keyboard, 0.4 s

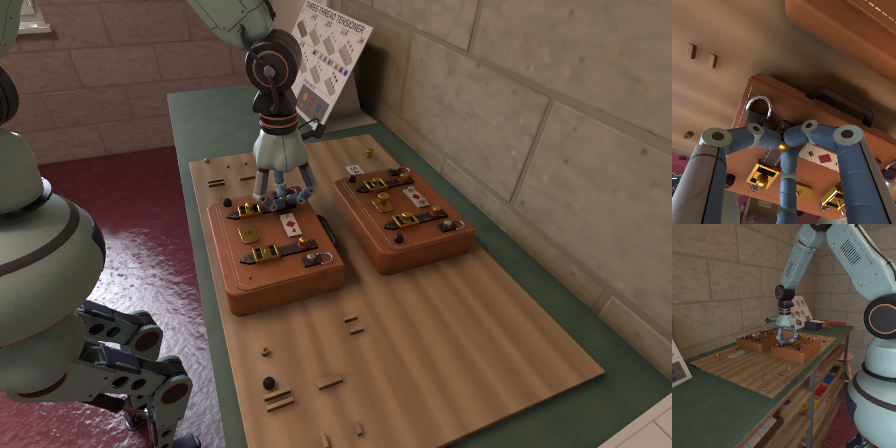R -83 427 587, 0 100 0, 29 0 -96, 10, tips 0 -13 132, 12 2 132, -8 11 131. Base. Camera 503, 2 63 78, 100 -3 0

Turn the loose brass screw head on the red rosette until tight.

> e31 x10 index -1 3 1 middle -2 -3 0
